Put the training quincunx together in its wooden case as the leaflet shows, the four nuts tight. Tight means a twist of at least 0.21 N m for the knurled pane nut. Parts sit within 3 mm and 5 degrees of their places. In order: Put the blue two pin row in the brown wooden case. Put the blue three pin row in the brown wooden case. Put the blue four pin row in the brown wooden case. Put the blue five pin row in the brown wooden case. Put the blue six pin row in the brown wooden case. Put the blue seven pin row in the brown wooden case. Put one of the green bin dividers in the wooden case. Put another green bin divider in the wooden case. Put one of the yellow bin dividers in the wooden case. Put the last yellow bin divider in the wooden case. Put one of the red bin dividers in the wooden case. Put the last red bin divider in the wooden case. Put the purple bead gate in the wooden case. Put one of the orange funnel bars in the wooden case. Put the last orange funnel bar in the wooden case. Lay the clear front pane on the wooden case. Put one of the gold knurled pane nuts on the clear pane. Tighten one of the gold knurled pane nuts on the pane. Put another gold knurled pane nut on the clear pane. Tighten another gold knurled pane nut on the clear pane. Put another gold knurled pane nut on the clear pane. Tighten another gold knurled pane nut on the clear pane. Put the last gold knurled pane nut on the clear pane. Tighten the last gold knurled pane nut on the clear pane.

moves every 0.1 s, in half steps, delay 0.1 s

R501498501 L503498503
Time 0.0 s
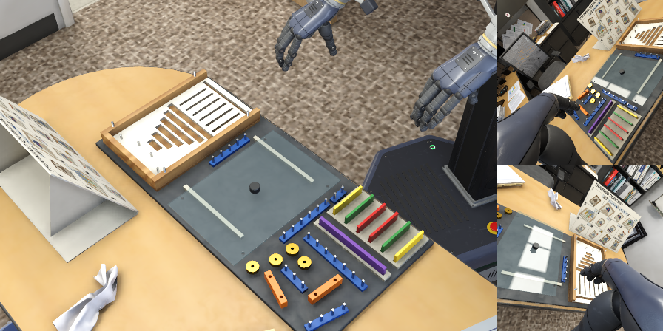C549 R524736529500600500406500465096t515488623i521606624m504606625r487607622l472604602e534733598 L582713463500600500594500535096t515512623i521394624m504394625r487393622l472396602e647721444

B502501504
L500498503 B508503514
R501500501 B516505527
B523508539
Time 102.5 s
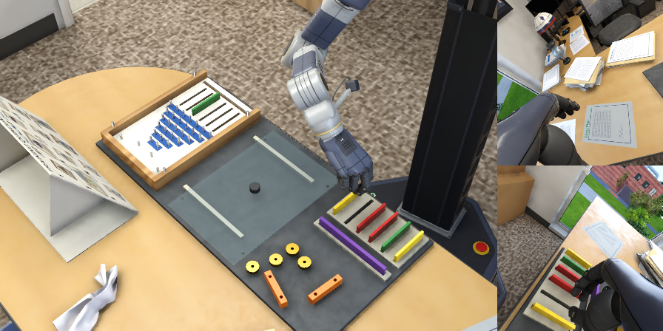C549 R547772464504600497567495426013t515533624i523561626m506560625r490540566l478539560e524755554 L624694407500600500558500582096t515512623i521394624m504394625r487393622l472396602e689702428

R574504427e465482417
R562504438
R546510453497500500500
R532514467
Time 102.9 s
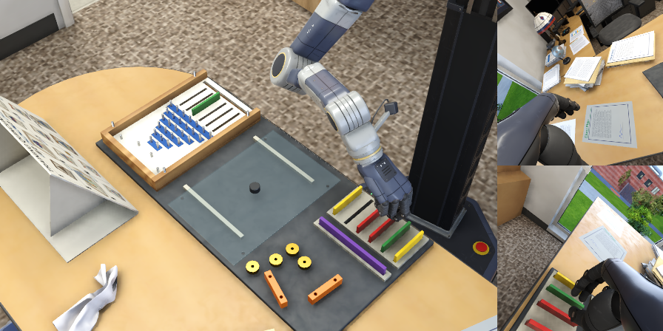C549 R562772450503600498567497426013t515533624i523561626m506560625r490540566l478539560e517752536 L624694407500600500558500582096t515512623i521394624m504394625r487393622l472396602e689702428

R516516479499500501500
R507516490
R501510499
R499504501
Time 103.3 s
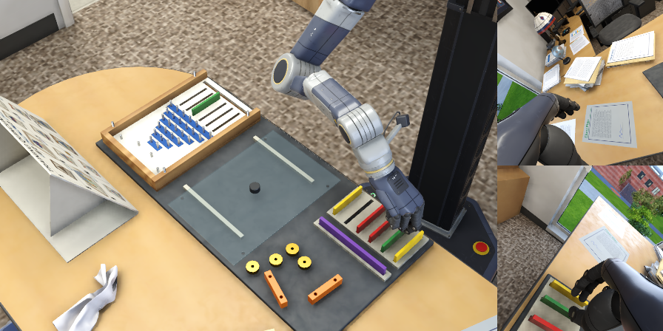C549 R567776445502600498568497426013t515533624i523561626m506560625r490540566l478539560e518751530 L624694407500600500558500582096t515512623i521394624m504394625r487393622l472396602e689702428

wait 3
R500500503
hold
R500506503
R497516503
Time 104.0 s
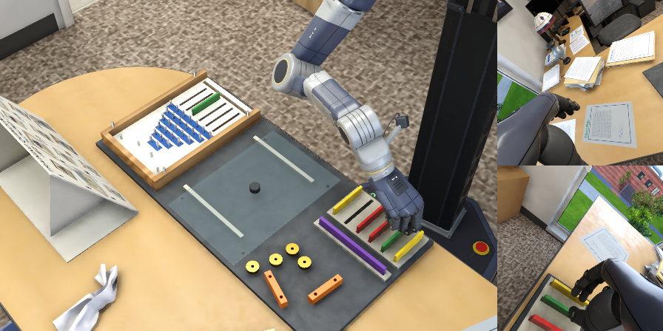C549 R567777445502600498568497426013t515533624i523561626m506560625r490540566l478539560e518751531 L624694407500600500558500582096t515512623i521394624m504394625r487393622l472396602e689702428

R497526503
R497530503
R497530503
R500526503t500504500i500494499m500496500
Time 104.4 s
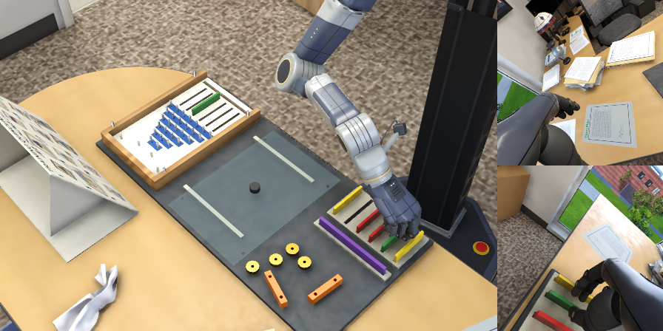C549 R567783445502600498568497426013t515533624i523561626m506560625r490540566l478539560e520753533 L624694407500600500558500582096t515512623i521394624m504394625r487393622l472396602e689702428

R500520503m500495500
R499512501t500504500i500494500m500495500
Rt500504500i500496500m500495500
R500500503t500499500i500501500m500495500
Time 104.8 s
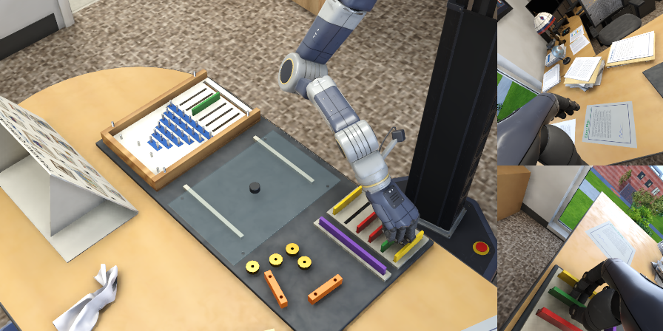C549 R567787445502600498568497426004t515536624i524555626m506556625r490540566l478539560e522754534 L625694407500600500558500582096t515512623i521394624m504394625r487393622l472396602e689702428

Rt500503499i500498499m500499499
Rt501509497i499496498m500498498r500501498l501500498
Rt502515495i499493498m499496497r500500497
Rm499494497l501500497
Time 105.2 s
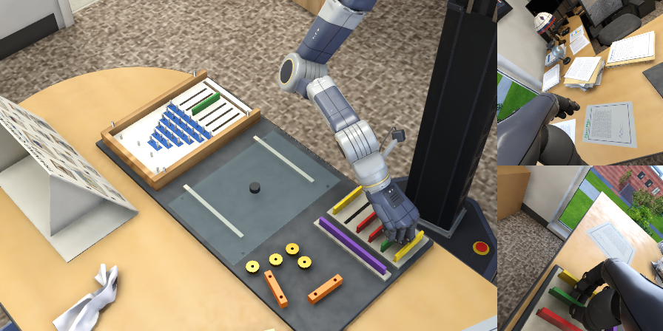C549 R567787445502600498568497426002t515537624i524554625m506555625r490540565l479540559e522754534 L624694407500600500558500582096t515512623i521394624m504394625r487393622l472396602e689702428

Ri499493497r500500497
Rr500500497l501500498
R498498504l500500498
R497498506r500500497l500500498
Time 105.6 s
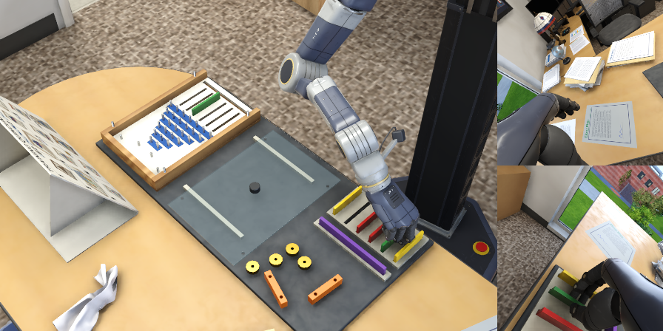C549 R567787445502600498568497426001t515538624i524554625m506554625r490540561l479540556e522754534 L624694407500600500558500582096t515512623i521394624m504394625r487393622l472396602e689702428

hold
Ri498493498r500501497l500501498
R499498501
hold
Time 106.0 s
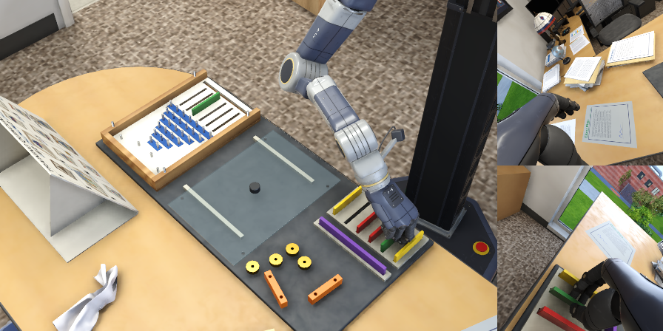C549 R566787445502600498568497426002t515538624i524554625m506554625r490540558l478540553e522754535 L625694407500600500558500582096t515512623i521394624m504394625r487393622l472396602e689702428

R499494501t501513495r500501498l500501498
R500484503
R500466503
R500446503r500502499e476484481
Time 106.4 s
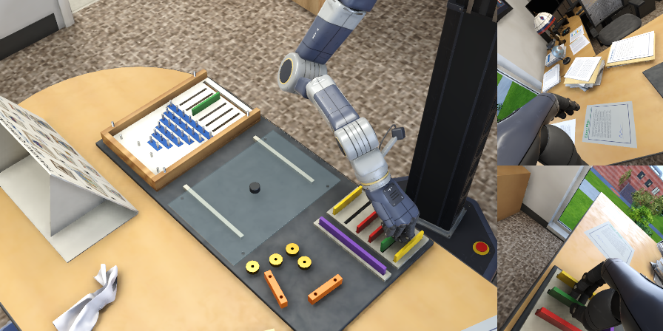C549 R566784445502600498567497426001t515538624i524554625m506554625r490541556l478541551e521754534 L624694407500600500558500582096t515512623i521394624m504394625r487393622l472396602e689702428

R494438508e472480482
R487438515
R474448528
R456462544
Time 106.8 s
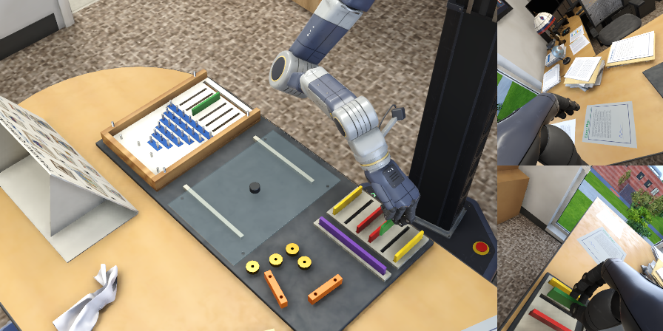C549 R564771447502600497568497426001t515538624i524554625m506554625r490543556l478541551e516750531 L624694407500600500558500582096t515512623i521394624m504394625r487393622l472396602e689702428

R438476562
R423488579e512514582
R414496587e522514590
R410500591e529510586
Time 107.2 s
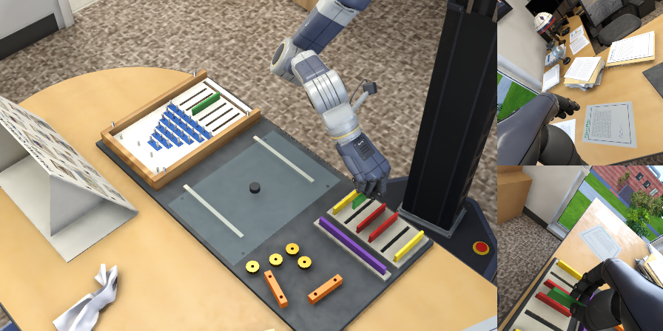C549 R549766461502600497567496426001t515538624i524554625m506554625r490543556l478541551e517752544 L624694407500600501558500582096t515512623i521394624m504394625r487393622l472396602e689703428

R410500591e531506576
R410500591e527500566
R410500591e520494558
R409502593i498492497e511488555
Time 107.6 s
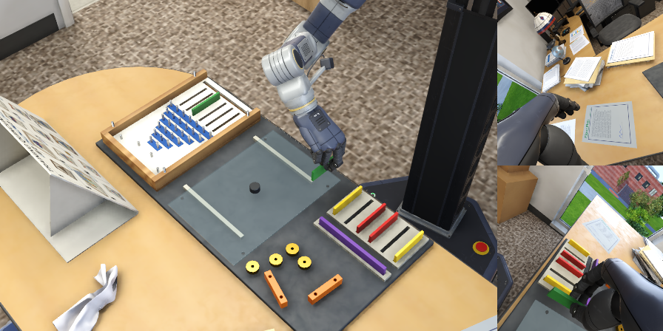C549 R530766481502600497567496426001t515538624i524554625m506554625r490543556l478541551e525754562 L624694407500600501558500582096t515512623i521394624m504394625r487393622l472396602e689703428

R409502593e503484550
R407502591e496480545
R409500590e489474544
R409500590e483472541
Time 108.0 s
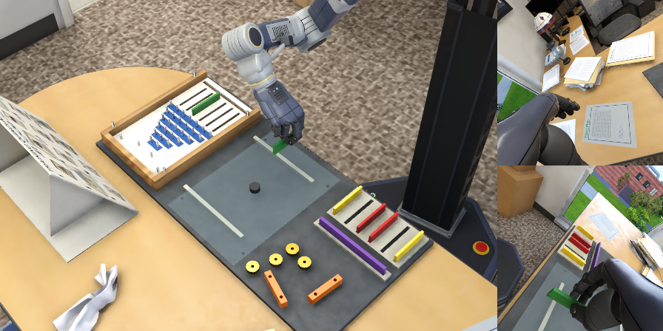C549 R512766498502600497567496426001t515538624i524554625m506554625r490543556l478541551e527751573 L624694407500600500558500582096t515512623i521394624m504394625r487393622l472396602e689703428

R407502591e479470539
R410500591e474466536
R410500591e471462533
R412500590e468458528
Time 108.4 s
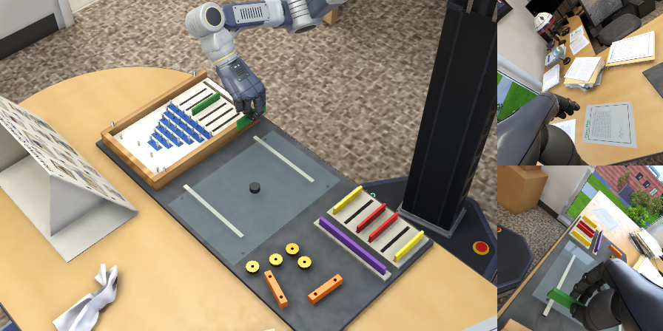C549 R489767521503600497568496426001t515538624i524554625m506554625r490543556l478541551e523744582 L624694407500600500558500582096t515512623i521394624m504394625r487393622l472396602e689703428

R417502584e467458523
R425506575e468462516
R441510559e473470509
R458516543e480478505
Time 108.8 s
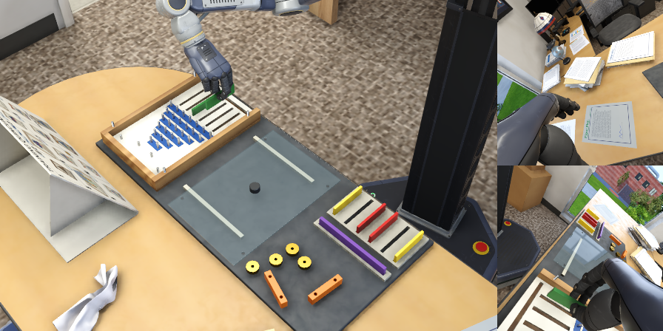C549 R471768538503600497567496426001t515538624i524553625m506554625r490543556l478541551e516736587 L624694407500600500558500582096t515512623i521394624m504394625r487393622l472396602e689703428

R474522528
R487520515
R496514507
R500508503
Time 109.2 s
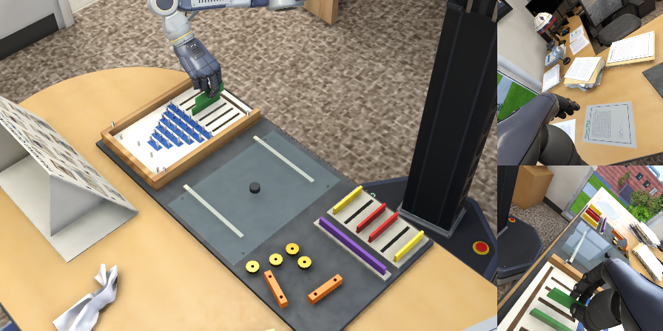C549 R465772544503600497568496426001t515538624i524553625m506554625r490543556l478541551e513733587 L624694407500600500558500582096t515512623i521394624m504394625r487393622l472396602e689703428

R501504501
hold
hold
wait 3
R504498499
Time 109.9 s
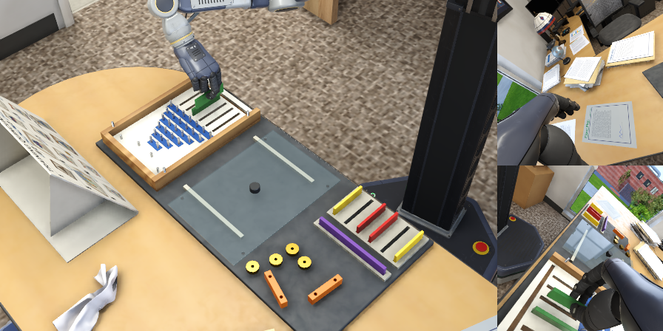C549 R465773544502600498568497426001t515538624i524554625m506554625r490543556l478541551e513733587 L624694407500600500558500582096t515512623i521394624m504394625r487393622l472396602e689702428

hold
hold
hold
R503500500500500503500
R503502500501500504500
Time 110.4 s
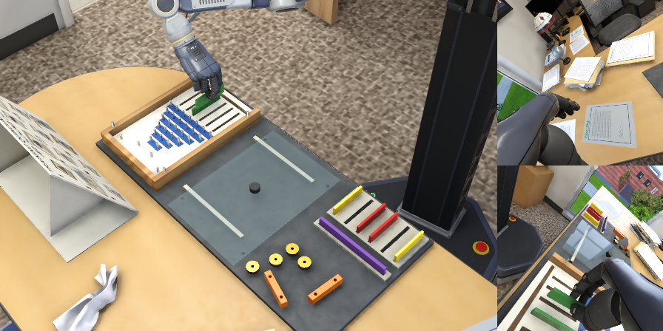C549 R466773544502600498568497426001t515538624i524553625m506554625r490543556l478541551e513733587 L624694407500600500558500582096t515512623i521394624m504394625r487393622l472396602e689702428

R504504499505502509500
R506504497508504514500
R507506496509504519500t501512496i498491496
R509506497511504520500
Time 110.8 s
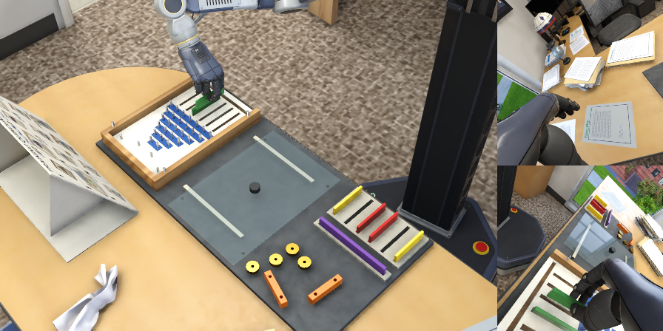C549 R466774543494600502566506425001t515538624i524553625m506554625r490543556l478541551e516735588 L624694407500600500558500582096t515512623i521394624m504394625r487393622l472396602e689702428

R509506497509504519500
R506508497508502514500
R506520497
R504530499500500503500
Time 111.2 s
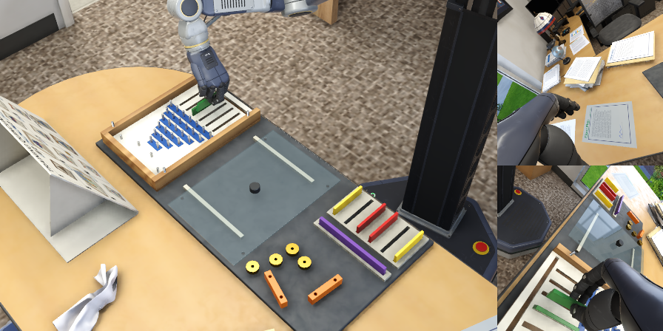C549 R467776542481598509563519425001t514537624i523553625m506554625r490543556l478541551e521738589 L624694407500600500558500582096t515512623i521394624m504394625r487393622l472396602e689702428

R503528500
R501518501
R501512501
R501510501
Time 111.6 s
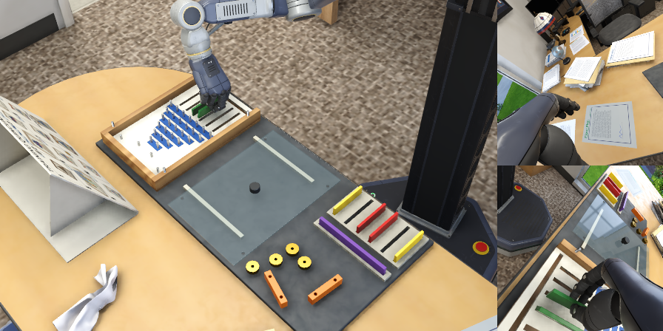C549 R467781542481598509563519425001t514537624i523553625m506554625r490543556l478541551e523740588 L624694407500600500558500582096t515512623i521394624m504394625r487393622l472396602e689702428

R503506500
hold
R503500500499500499500
R503500500494500494500
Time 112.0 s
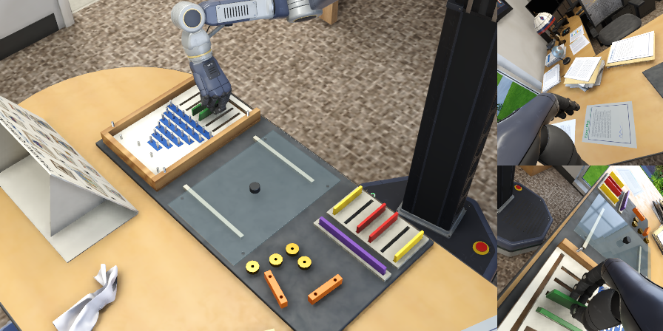C549 R467783542481598509563519425001t514537624i523552625m506555625r490543556l478541551e524741588 L624694407500600500558500582096t515512623i521394624m504394625r487393622l472396602e689702428

R500498503488498490500e491492503
R496498507483498485500
R496500510483498483500t503513496i498493497m500494497
R494502511483498483500
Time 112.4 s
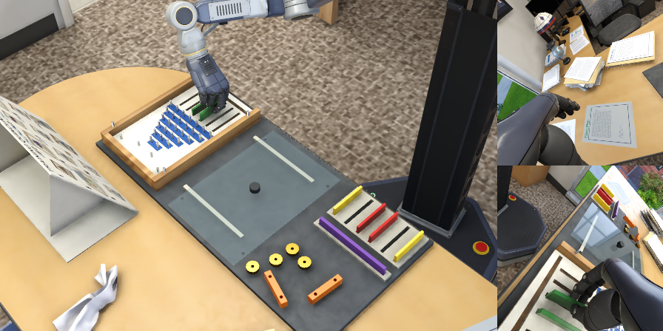C549 R467783542488599501565508424001t514537624i523552625m506555625r490543556l478541551e522739588 L624694407500600500558500582096t515512623i521394624m504394625r487393622l472396602e689702428

R497504508490498487500
R500506503502500493500
R500508500510500493500
R500512500514500495500
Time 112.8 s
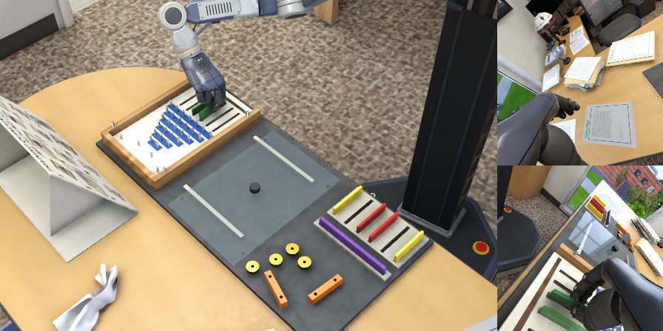C549 R467783543499600496566497425001t514537624i523552625m506554625r490543556l478541551e518738587 L624694407500600500558500582096t515512623i521394624m504394625r487393622l472396602e689702428

R500514497513500499500
R500516497511500500500
hold
hold
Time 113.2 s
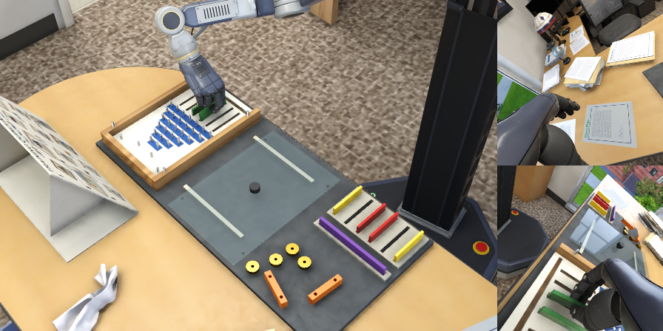C549 R467783543500600504566503425001t514537624i523552624m506554624r490543556l478541551e516736586 L625694407500600500558500582096t515512623i521394624m504394625r487393622l472396602e689703428

hold
R500502500
R500492500
R500476500
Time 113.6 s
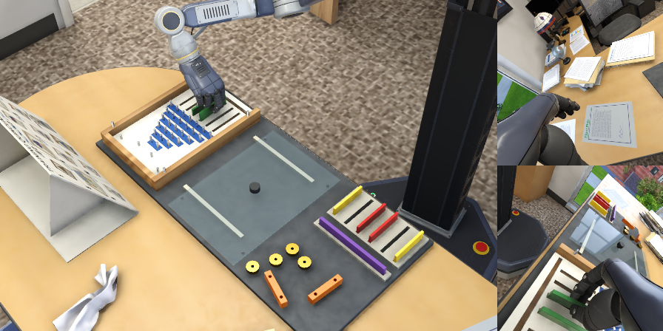C549 R467783543501600504566503425001t514537624i523552624m506554624r490543556l478541551e515736586 L624694407500600500558500582096t515512623i521394624m504394625r487393622l472396602e689703428

R501460501
R501458504499500499500e493484510
R501466504494500497500e491484508
R500478503494500497500
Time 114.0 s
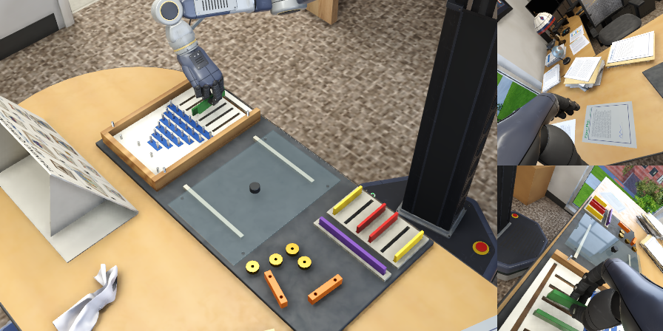C549 R467776543501600503566502425001t514537624i523552624m506554625r490543556l478541551e514734587 L624694407500600500558500582096t515512623i521394624m504394625r487393622l472396602e689702428

R498488504494500497500
R500494503494500497500
hold
hold
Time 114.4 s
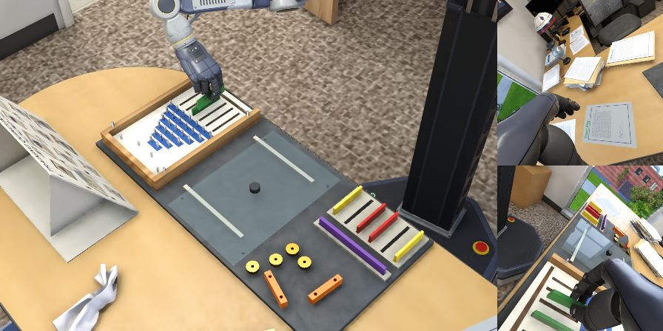C549 R466773543503600499566497425001t514537624i523552624m506554625r490543556l478541551e514733587 L624694407500600500558500582096t515512623i521394624m504394625r487393622l472396602e689702428

R503500500501502501500
R503500500503502506500
R504502499505502511500
R506504497507504516500t503514495i499494498m500495498
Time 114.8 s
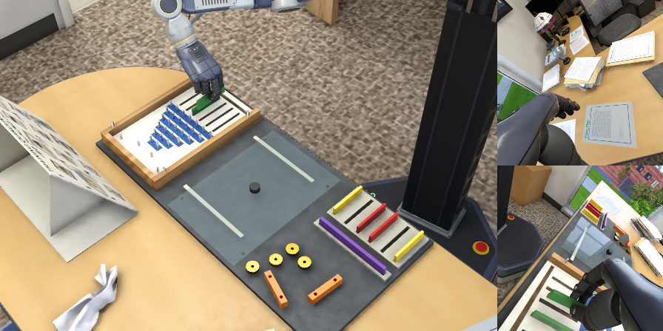C549 R466773543502600500565499424001t514537624i523552624m506554625r490543556l478541551e514734588 L624694407500600500558500582096t515512623i521394624m504394625r487393622l472396602e689702428

R507506499508506520500
R507508499511508523500
R506506497509506521500
R506508497505506517500
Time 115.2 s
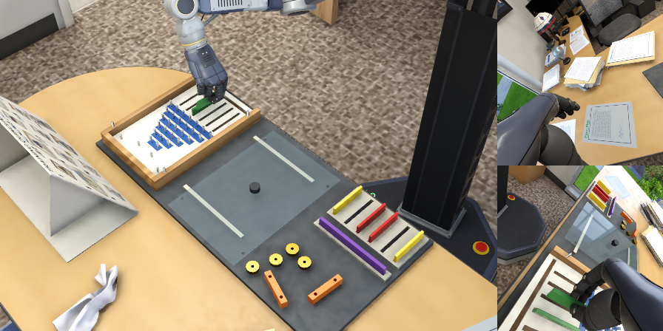C549 R467775543485599508560516422001t515537624i523553625m507554625r490543556l478541551e520737589 L624694407500600500558500582096t515512623i521394624m504394625r487393622l472396602e689702428

R504518499504504510500
R503530500
R501528501500500503500
R501520501
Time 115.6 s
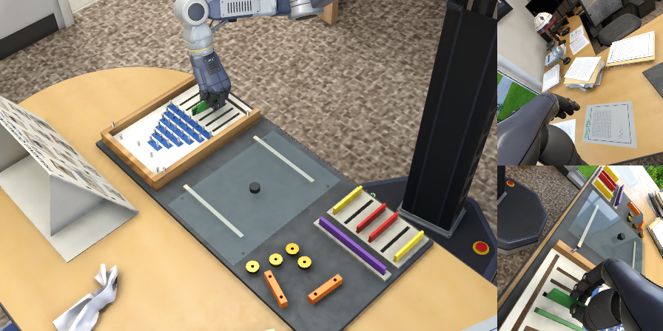C549 R467780542479597511557522421001t515537624i523553625m507554625r490543556l478541551e525740589 L624694407500600500558500582096t515512623i521394624m504394625r487393622l472396602e689702428

R501512501
R501508501
R503506500
R504502499
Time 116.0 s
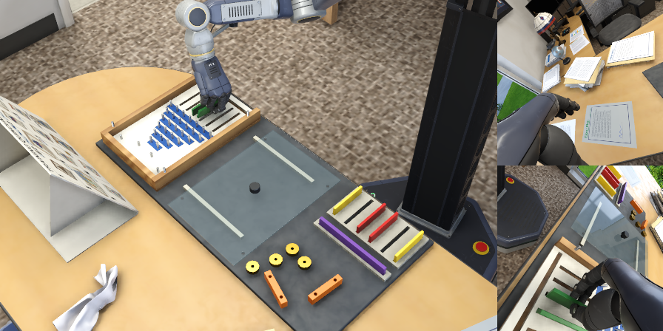C549 R467783542478597511557522421001t515537624i523553625m507554625r490543556l478541551e526742588 L624694407500600500558500582096t515512623i521394624m504394625r487393622l472396602e689702428

R503500500497500497500
R501500501494498494500
R498500504489498491500
R497500506485498487500
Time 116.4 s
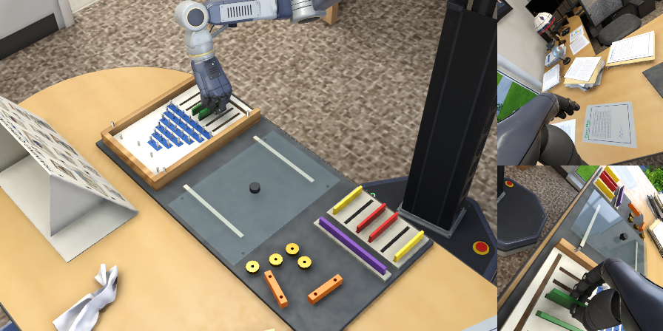C549 R468783542480598509558519421001t515537624i523553625m507555625r490543556l478541551e526742588 L624694407500600500558500582096t515512623i521394624m504394625r487393622l472396602e689702428

R496500510482498481500e480486502
R494502511484498480500
R497502508492498486500
R500502503502500493500
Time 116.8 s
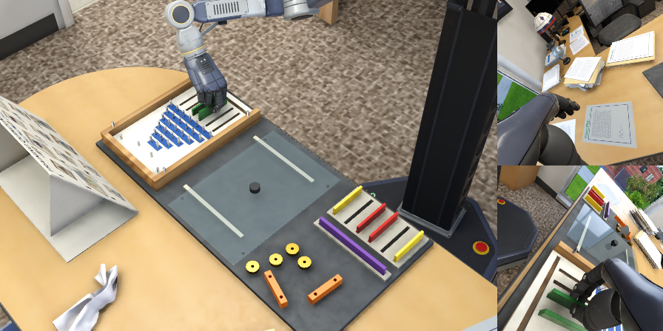C549 R467784543495600496561500420001t515537624i523553625m507555625r490543556l478541551e522739588 L624694407500600500558500582096t515512623i521394624m504394625r487393622l472396602e689702428

R500504500510500496500
R500506497513500496500
R500506497513500499500
R500506497510500502500
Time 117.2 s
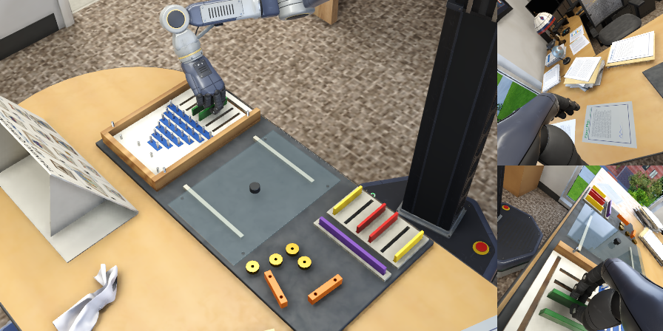C549 R467785543498600503561503421001t515537624i523553625m507555625r490543556l478541551e519738587 L624694407500600500558500582096t515512623i521394624m504394625r487393622l472396602e689702428

hold
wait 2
Rt502510497i499495498m499496498
R501500501t501503499i500498499m500499499
R501498501t500499500i500501500m500501500
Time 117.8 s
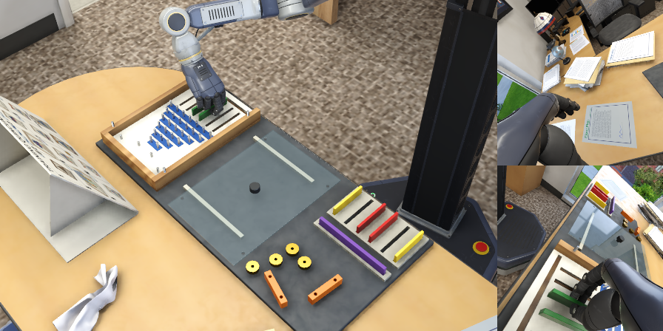C549 R467785543497600506561506421001t515537624i523553625m507554625r490543556l478541551e518738586 L624694407500600500558500582096t515512623i521394624m504394625r487393622l472396602e689702428

Rt500498500i500502500m500502500
Rt500498500i500503500m500503500
R501494501
R501486501i500503500m500502500r500499501l500500501
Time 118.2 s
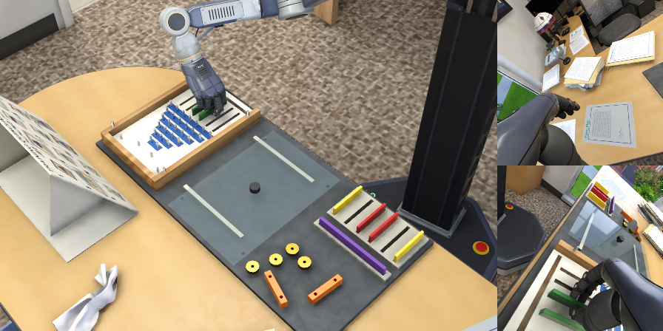C549 R467785543497600506561506421007t515535624i524556625m507557625r490543556l478541551e518738586 L624694407500600500558500582096t515512623i521394624m504394625r487393622l472396602e689702428

R501476501t500499500i500504500m500503500r500498504
R506460497i500504500l501498505
R513448490t500499500r500499507l501499503
R529454475r500499505l501498505e501498504
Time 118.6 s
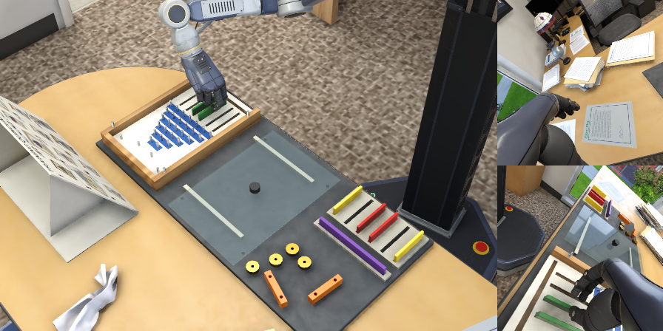C549 R467778542497600506561506421011t515534624i524560625m507560625r490541559l478540554e518737587 L624694407500600500558500582096t515512623i521394624m504394625r487393622l472396602e689702428

R543468459r500499504l500499504e510508499
R562482441499498499500r500500502l500499504e520524489
R578492428r500500502e526534481
R587496420497498497500e529538475
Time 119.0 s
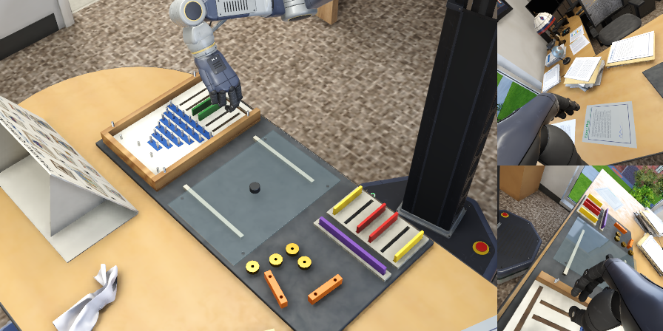C549 R479772531497600506561506421012t515533624i524561625m507561625r490540565l478539559e520739587 L624694407500600500558500582096t515512623i521394624m504394625r487393622l472396602e689702428

R588498419e529536470
R590500417496498498500e526534467
R590500417494496497500
R590498417
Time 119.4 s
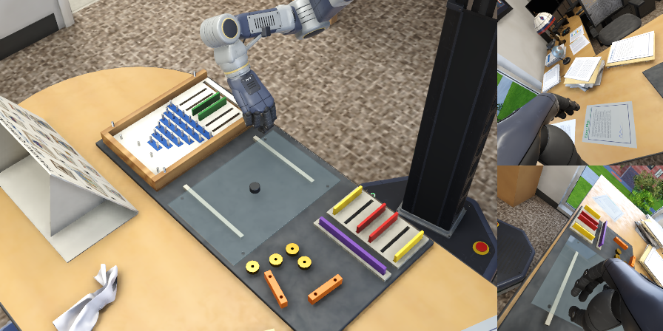C549 R499772513498600504563504422012t515533624i524561625m507561625r490540566l478539560e527747581 L624694407500600500558500582096t515512623i521394624m504394625r487393622l472396602e689702428

R590498417496498498500
R588500419496496498500
R588498419494496497500e502516459
R588498419
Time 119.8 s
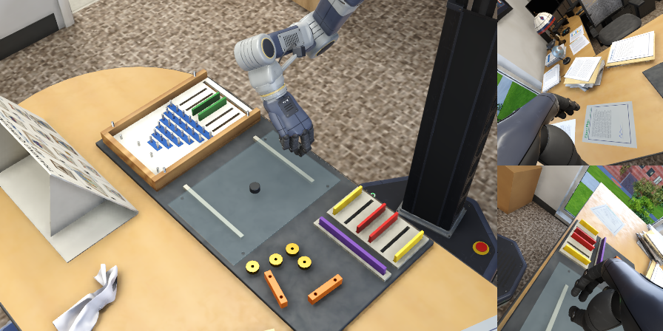C549 R518772494500600501565501424012t515533624i524561625m507561625r490540566l478539560e531754571 L624694407500600500558500582096t515512623i521394624m504394625r487393622l472396602e689702428

R584500420496498498500
R577502427496496498500
R567506439496496498500
R549512456496498498500
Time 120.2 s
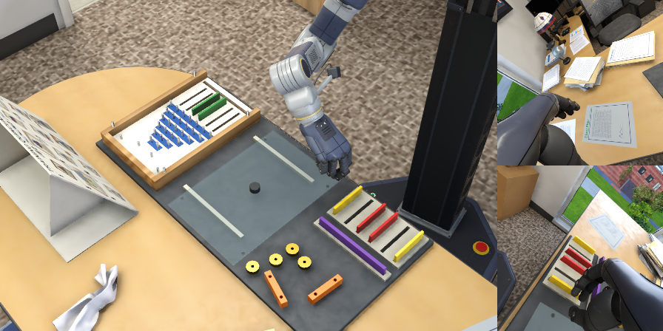C549 R537772476501600499567499426012t515533624i524561625m507561625r490540566l478539560e529756561 L624694407500600500558500582096t515512623i521394624m504394625r487393622l472396602e689702428

R532514470
R519516482497500497500
R509514492
R503510500
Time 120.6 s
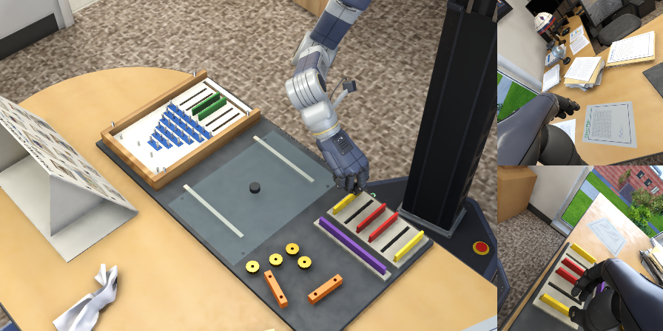C549 R543775470503600498567497426012t515533624i524561625m507561625r490540566l478539560e530758557 L624694407500600500558500582096t515512623i521394624m504394625r487393622l472396602e689702428

R500506503
R499502501
hold
hold
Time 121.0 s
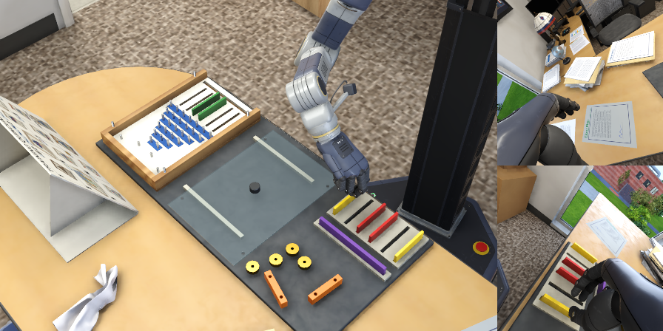C549 R544777470503600498567496426012t515533624i524561625m507561625r490540566l478539560e532758557 L624694407500600500558500582096t515512623i521394624m504394625r487393622l472396602e689702428

hold
hold
hold
R498500504
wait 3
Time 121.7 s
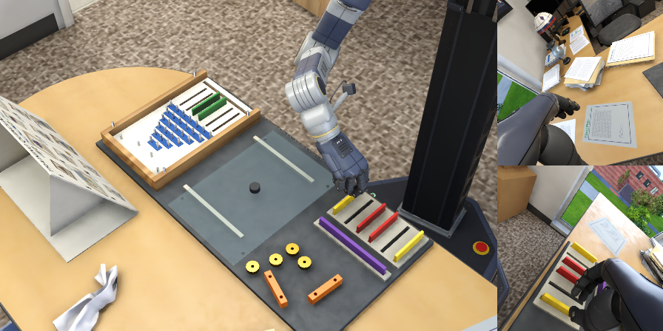C549 R543777470503600498567496426012t515533624i524561625m507561625r490540566l478539560e532758557 L624694407500600500558500582096t515512623i521394624m504394625r487393622l472396602e689703428

R500508503
R500516503
R500524503
R503530503
